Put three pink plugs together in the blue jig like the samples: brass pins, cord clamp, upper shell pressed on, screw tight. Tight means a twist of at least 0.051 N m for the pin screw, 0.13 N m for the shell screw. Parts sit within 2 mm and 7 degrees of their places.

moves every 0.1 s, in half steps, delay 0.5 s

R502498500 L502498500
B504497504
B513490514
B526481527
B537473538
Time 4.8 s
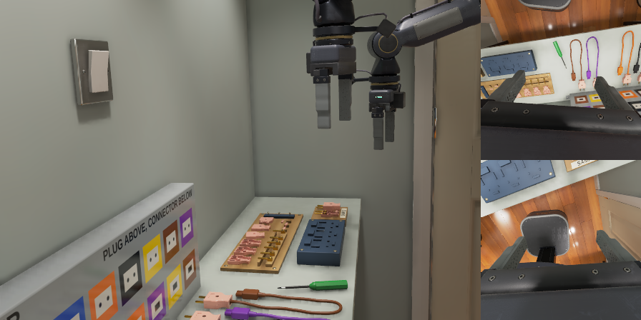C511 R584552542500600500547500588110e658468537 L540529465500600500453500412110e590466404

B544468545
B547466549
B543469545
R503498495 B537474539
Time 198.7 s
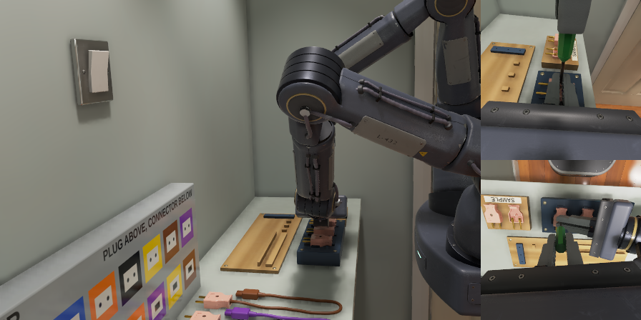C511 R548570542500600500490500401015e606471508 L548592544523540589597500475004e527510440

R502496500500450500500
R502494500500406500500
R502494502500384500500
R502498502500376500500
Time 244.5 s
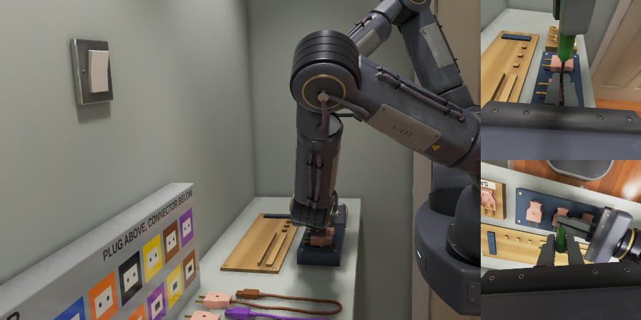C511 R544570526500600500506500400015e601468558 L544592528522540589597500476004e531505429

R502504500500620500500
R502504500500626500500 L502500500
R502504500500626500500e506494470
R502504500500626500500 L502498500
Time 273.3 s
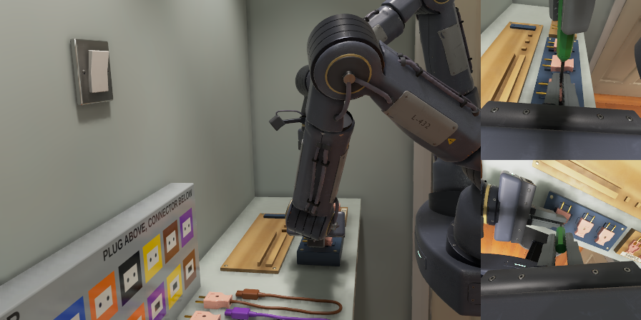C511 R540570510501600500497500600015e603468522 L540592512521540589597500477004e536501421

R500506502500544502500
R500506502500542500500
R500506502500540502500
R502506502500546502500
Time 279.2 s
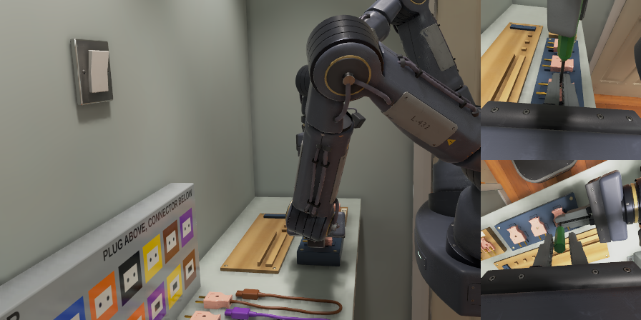C511 R540570510500600500470501405024e595469548 L540592512521540589597500476004e536501421

R502498502
hold
R502498502500510500500
R502500500500550500500
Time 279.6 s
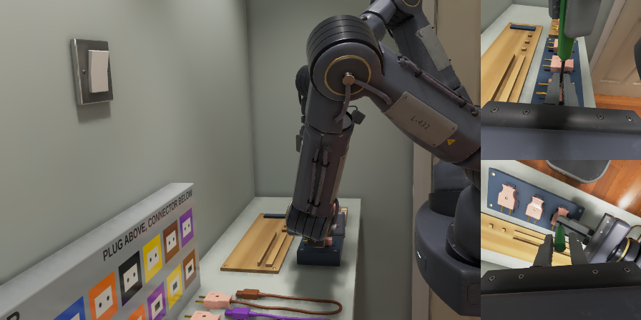C511 R540570510500600500524500403023e593470551 L540592512521540589597500476004e536501421

R502504500500594500500
R504504499500618500500
R504504501500622500500
R504504501500624500500e513492464 L502500500
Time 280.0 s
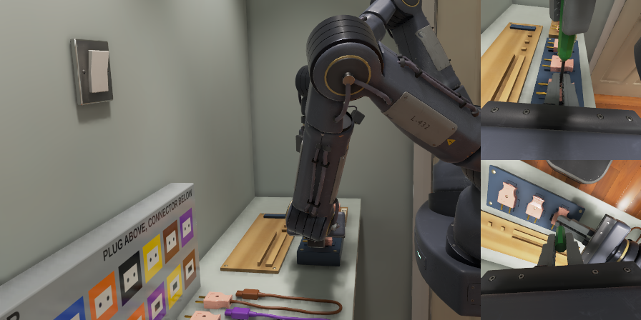C511 R540570511500600500522500402015e593470551 L540592512522540589597500476004e536501421

R502504500498626500500 L502498500
R502504500500624500500
R502504500498622500500
R502504500498626500500e512496462
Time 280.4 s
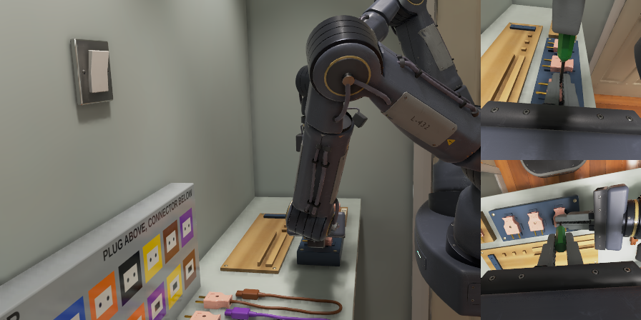C511 R540570511500600500448500415015e596469546 L540592512522540589597501476004e535501421

R502504500498626500500
R502504500500626500500
R502504500498624500500
R502504500498624502500e512500454
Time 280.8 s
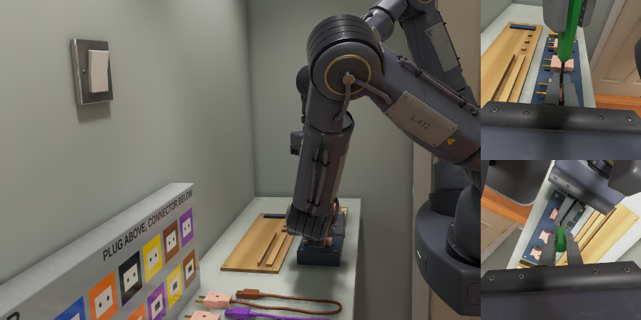C511 R540570511500600501401500487015e598467539 L540592512521540589597500476004e536501421

R502504500498626502500 L502498500
R502504500500626502500
R500504500500626500500
R500504500498624500500e510510444
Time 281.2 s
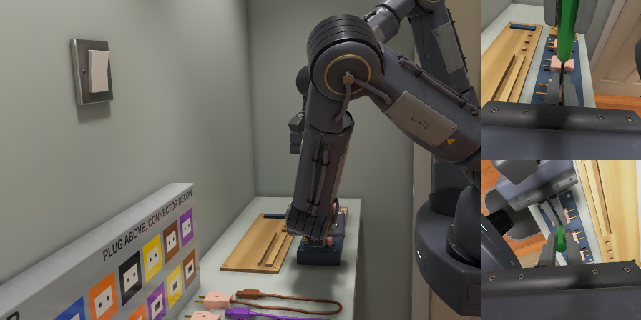C511 R540570511500600500428500570015e601467531 L540592512521540589597500477004e536501421

R500504502498624502500
R502504500500624502500
R502504500500624502500
R502504502500626502500
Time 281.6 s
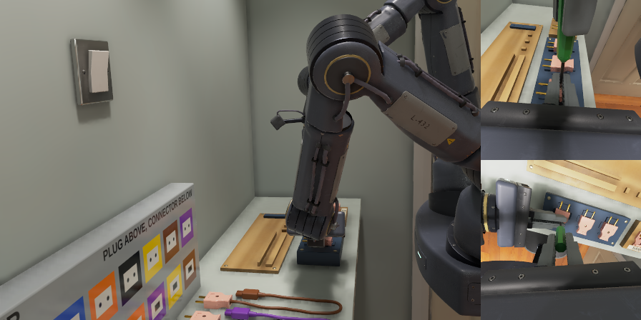C511 R540570510500600500511500599015e604467521 L540592512521540589597500476004e536501421

R500504502500624500500e508528435
R500504502500622500500
R502504502500626500500
R502504502500626502500
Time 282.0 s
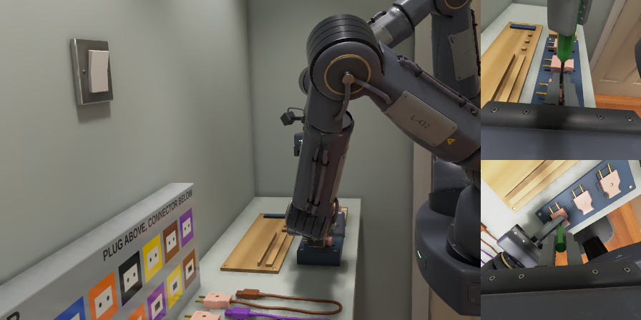C511 R540570510500600500584500554015e607470510 L540592512521540589597500476004e536501421

R502504502500626502500
R502504502500624500500e500548434
R502504502500618500500
R502504500502576500500
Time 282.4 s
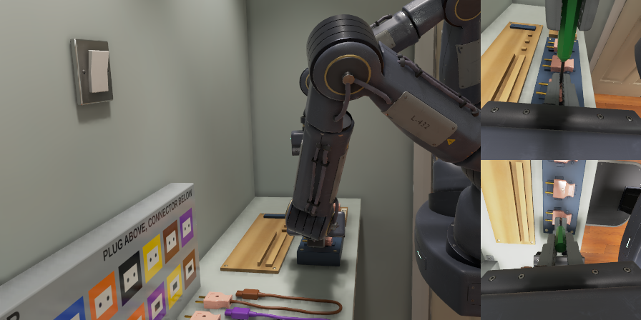C511 R540570510500600500595500468015e608476498 L540592512521540589597500476004e536501421

hold
R502504502500506500500
hold
hold
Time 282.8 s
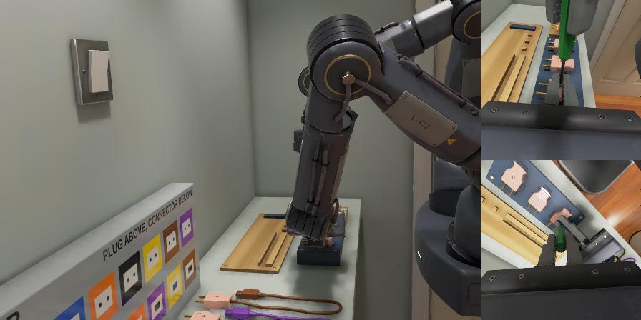C511 R540570511500600499536499407015e609484485 L540592512521540589597500476004e536501421

R502504502500492500500
R502504502500482500510 L502500502
R502504502498486500509
R502504502498494500500
hold
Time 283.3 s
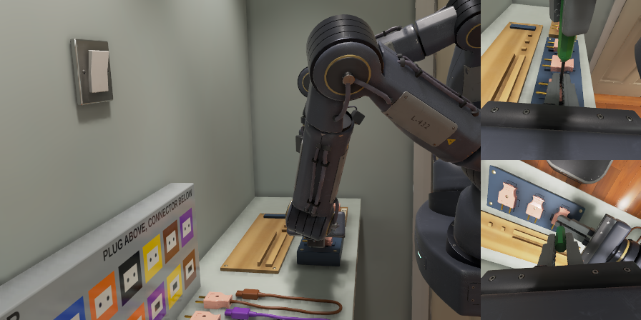C511 R540570510500600500523500403015e609486483 L540592512521540589597500476004e536501421

R502500502500490500500
R505496503500450500500
R503494503500406500500
R502494502500382500500
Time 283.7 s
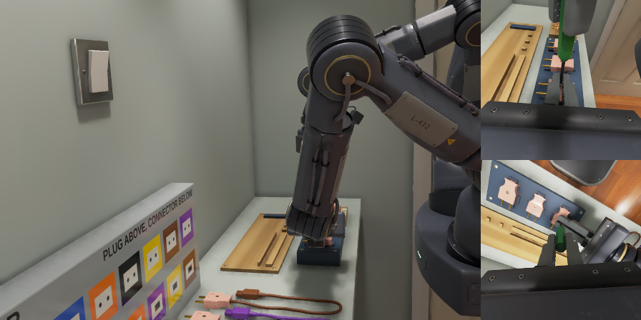C511 R540570510500600500531500405020e609485485 L540592512521540589597500477004e536501421

R502496500500378502500e498464554
R502498502500376500500
R502500502500376500500
R502498502500380500500
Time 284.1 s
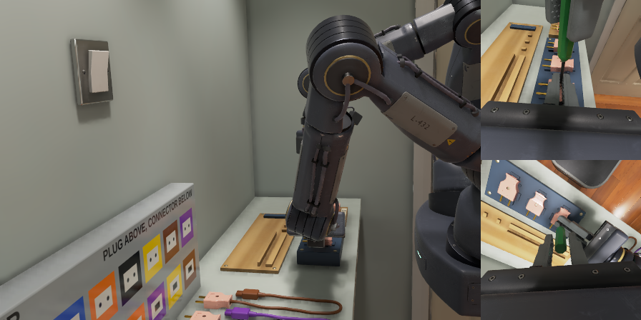C511 R540570510500600500553500415024e609481489 L540592512521540589597500476004e536501421

R502498502500378500500e490478556
R502498502500380500500
R502498500500380500500
R502500502500380500500
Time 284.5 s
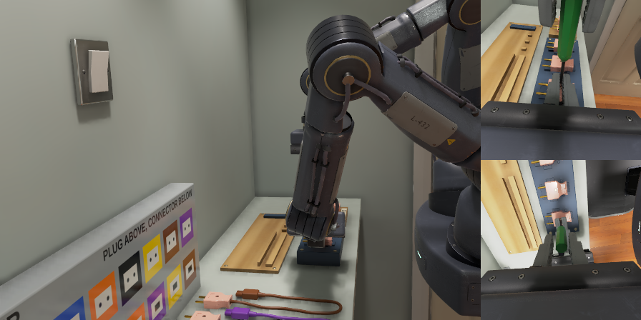C511 R540570510500600500599500489024e608473502 L540592512521540589597500476004e536501421

R502500502500378500500
R502498502500378500500e486492546
R502498502500378500500
R502500502500378500500
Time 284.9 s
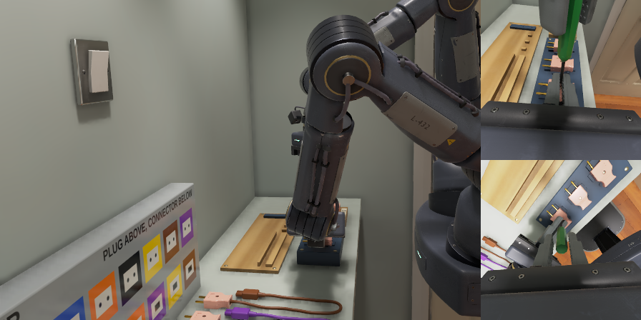C511 R540570510500600500571500570024e606469514 L540592512521540589597500476004e536501421

R502500502500378500500
R502498500500378500500
R502498500500380500500e487502532
R502498502500376500500
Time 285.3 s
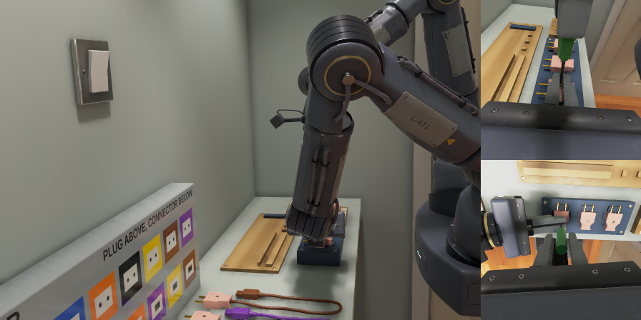C511 R540570510499600500490500599024e603467525 L540592512521540589597500476004e536501421

R504498501500376500500
R502500502500376500500
R502500500500380500500
R502498500500378502500e488506527
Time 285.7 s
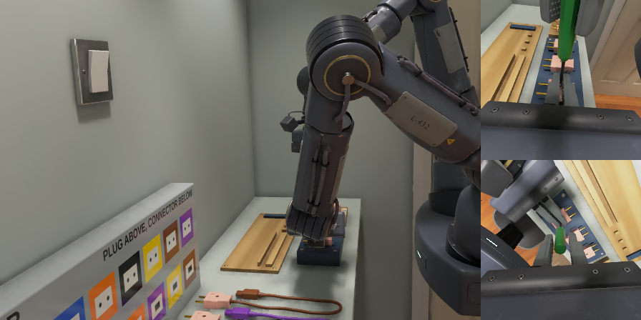C511 R540570510500600500416500555024e600467534 L540592512521540589597500476004e536501421

R502498502500380502500
R502500502500378500500
R502500502500380500500
R502500500500378500500e487510525
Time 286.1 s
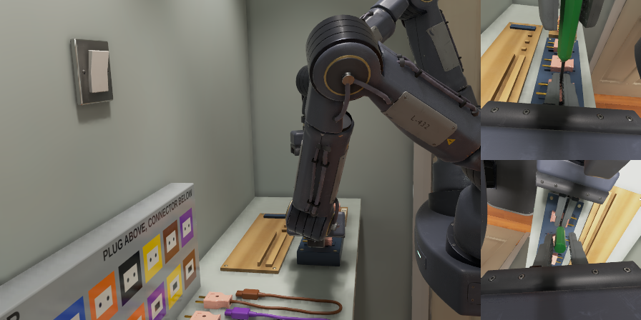C511 R540570510500600500405500468024e597468542 L540592512521540589597500476004e535501421

R502498500500388500476
R502498500500426500500
R502498502500472500500
R502500502500496500500
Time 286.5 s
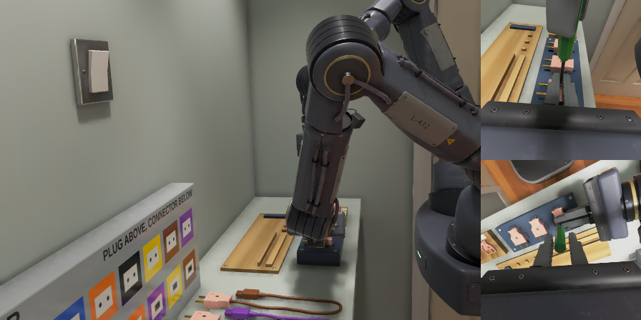C511 R540570510500600500466500406024e595469548 L540592512521540589597500476004e535501421

R502500502500508500500 L502502500
R502502502500548500500
R502504502500592500500
R502506500500614500500
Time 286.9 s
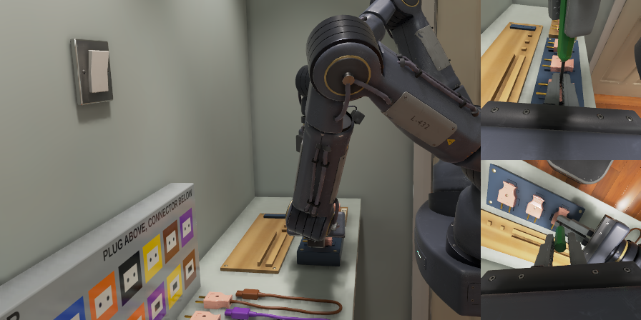C511 R540570510500600500530500405015e593471551 L540592512521540589597500476004e536501421

R504506499500620500500e511492465 L502500500
R504506499500620500500 L502498500
R504506499500618500500
R502506500498620500500 L502496502
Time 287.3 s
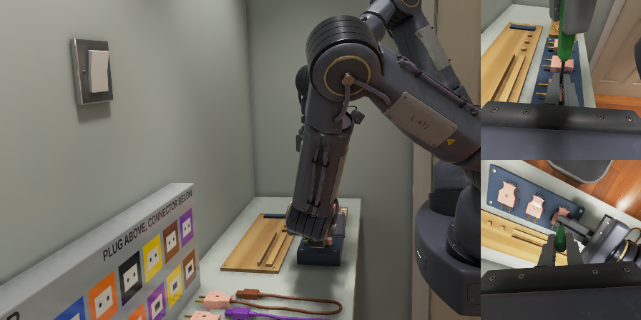C511 R540570510500600500509500400015e594470550 L540592512521540589597500476004e535501421

R502506500498622500500e510494463
R502506500498618500500
R504506499498618500500
R502506500498618500500
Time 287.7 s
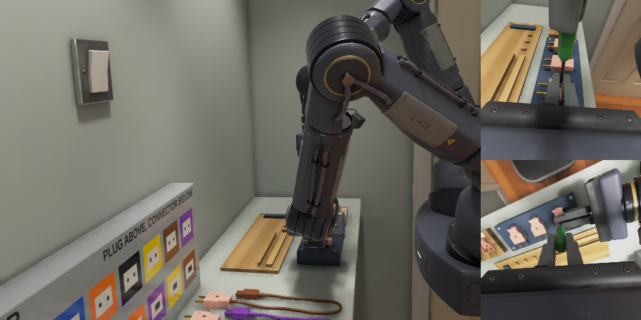C511 R540570511499600500431500428015e597468543 L540592512521540589597500476004e536501421

R502506498498620500500
R502506498500622500500e510500453
R502506498498622500500
R502506500498618502500
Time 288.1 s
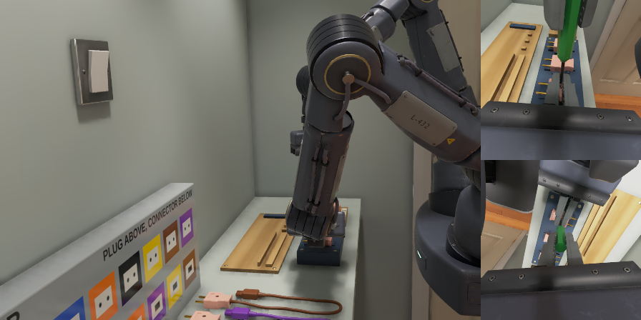C511 R540570511500600500400500505015e599467536 L540592512521540589597500476004e536501421

R502506500498618502500e512506452
R502506500500622502500
R500506500500622502500
R500506500500620502500
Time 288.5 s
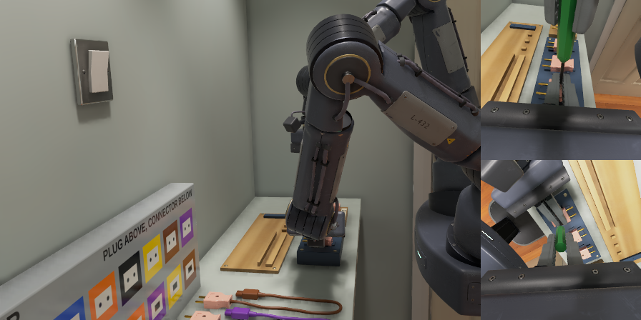C511 R540570511500600501440500580015e602467528 L540592512521540589597500476004e536501421

R500506502500620502500e510516443
R500506502500618502500
R500506502500622502500
R502506502500620502500e508526437
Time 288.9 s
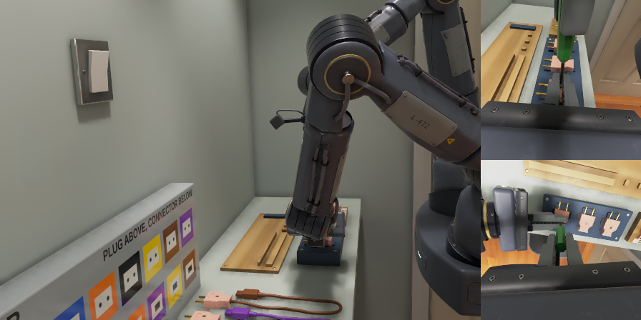C511 R540570510500600500520500598015e605468518 L540592512521540589597500476004e536501421

R502506502500622502500
R502504500502618502500
R502504502502622500500
R502506502500622500500
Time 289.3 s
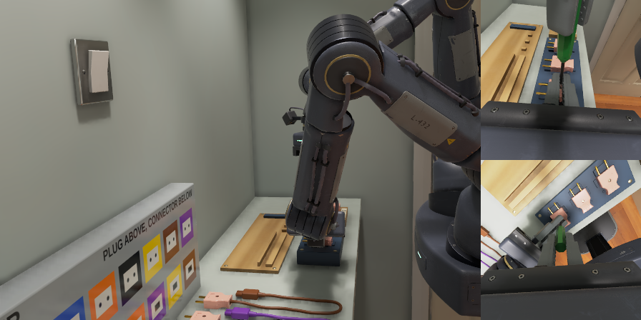C511 R540570510501600500587500549015e607471508 L540592512521540589597500477004e536501421

R502506502500620502500e501544438
R502504502502622500500
R502504500502612500500
R502504502500570500500
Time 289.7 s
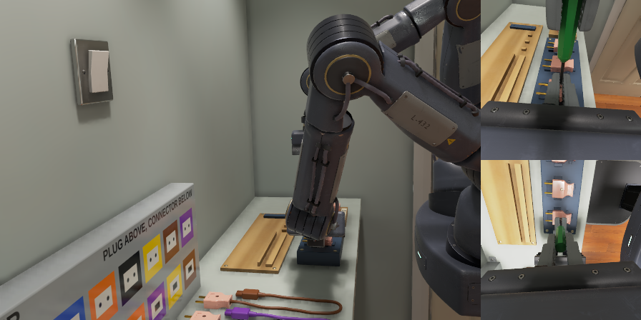C511 R540570510500600500594500466015e609477495 L540592512521540589597500476004e536501421

R504504501500530502500
hold
R502504502500502500500
hold
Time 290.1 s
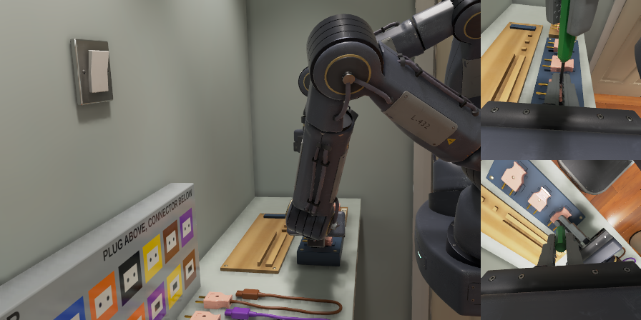C511 R540570510500600500536500407015e609485484 L540592512521540589597500476004e536501421

hold
R502504502500490500500 L502500500
R502504502500482500510 L502502500
R502504502500486500509
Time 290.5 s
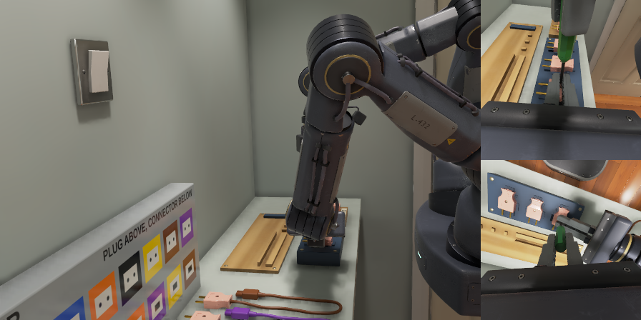C511 R540570510499600500515500401015e609486483 L540592512521540589597501476004e536501421

hold
hold
R502500500500492500500
R504496499500454500500e501488514
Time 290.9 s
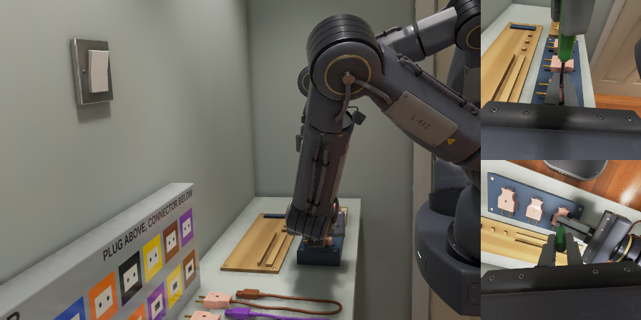C511 R540570510500600500519500402015e609486484 L540592512521540589597500476004e536501421

R502494502500412500500
R503494503500392500500
R502496502500386500500
R502498500500384500500
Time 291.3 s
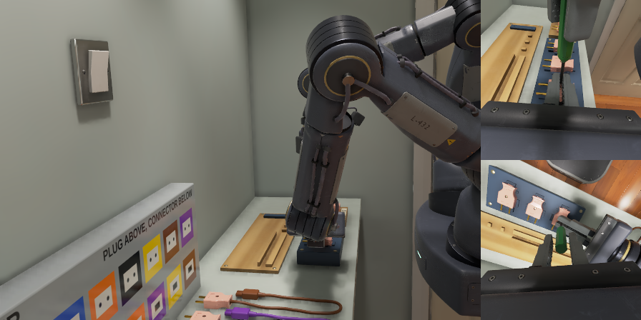C511 R540571510500600500524500403024e609485484 L540592512522539589597500476004e535501421

R500500502500386500500e493470551
R500498502498384500500
R502498502500386500500
R504498501500386500500
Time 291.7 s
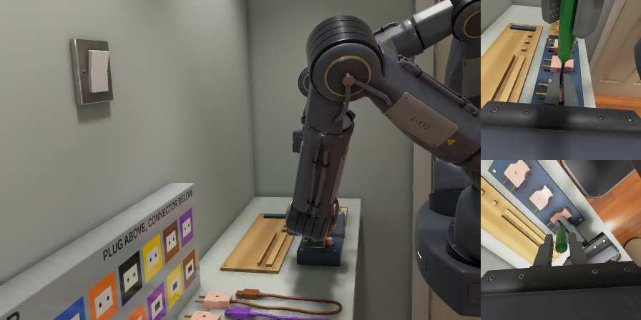C511 R540570510500600500577500436024e609478493 L540592512522539589597500476004e536501421

R504500499500384500500e489482552
R502500502500384500500
R502500502500386500500
R502498502500388500500
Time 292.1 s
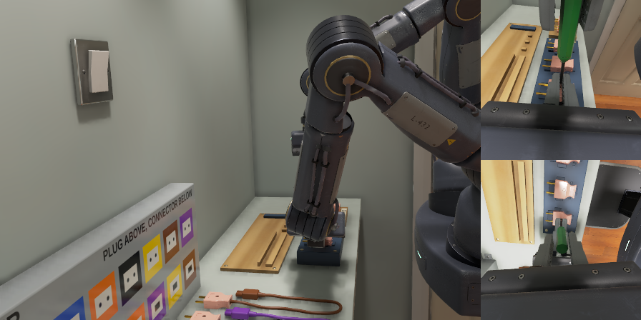C511 R540570510500600500599500514024e607472505 L540592512522539589597500476004e536501421

R502498500500384500500e487492544
R502498500500386500500
R502498500500384500500
R502500502500384500500
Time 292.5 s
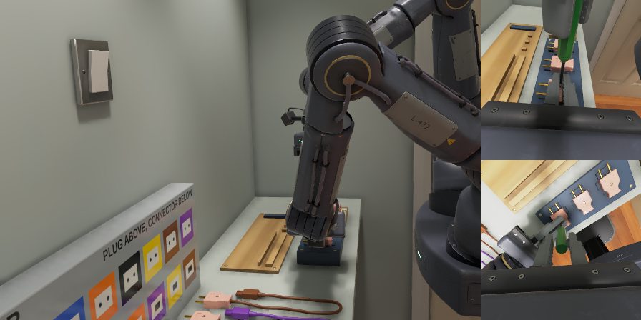C511 R540570510500600500555500583024e605468516 L540592512522539589597500476004e536501421

R502500502500388500500
R502498502500386500500e487502534
R502498502500388500500
R502500500500386500500
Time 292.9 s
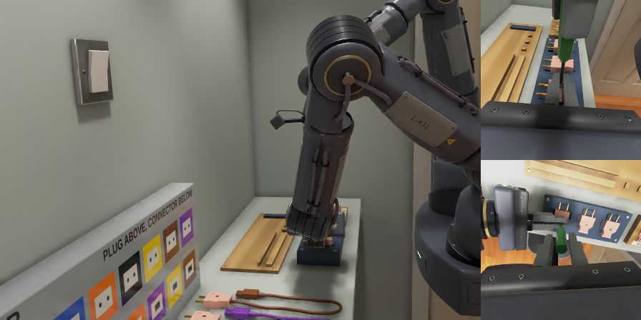C511 R540570510500600500474500597024e603467526 L540592512521539589597500476004e535501421

R502500502500386500500
R502498502500384500500
R502498500500386500500e489504525
R502500500500386500500
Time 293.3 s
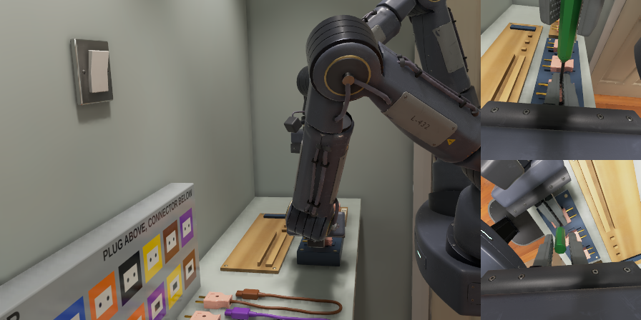C511 R540570510500600500411500546024e600467534 L540592512522539589597500476004e536501421

R502500500500386500500
R502498502500388500500
R502498502500386502500
R502500502500386500500
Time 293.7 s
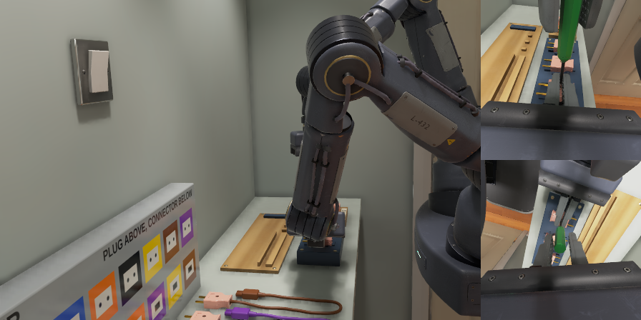C511 R540570511500600500407500464024e597468542 L540592512522539589597500476004e536501421

R502500500500392500476e490508521
R502498500500432500500
R502498500
hold
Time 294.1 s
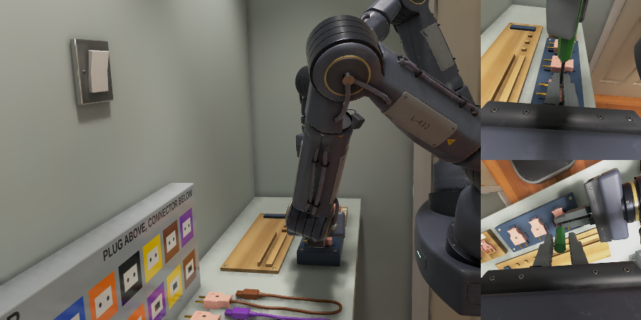C511 R540570510500600500464500407024e595469548 L540592512522539589597500476004e536501421

hold
hold
R502500502498508500500
R502502502498550500500
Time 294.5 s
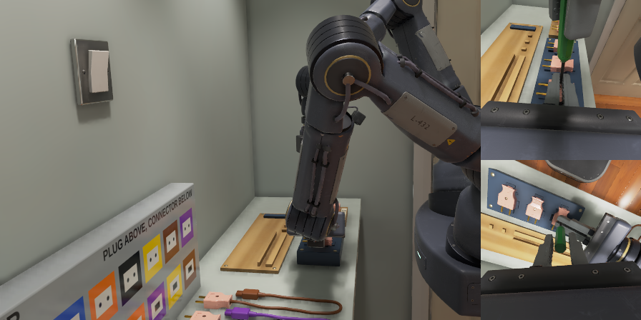C511 R540570510500600500525500403021e593470551 L540592512522539589597500476004e536501421

R502504500500596500500
R502506500500620500500
R502506500500622500500e511492465
R502506500500626500500 L502500502
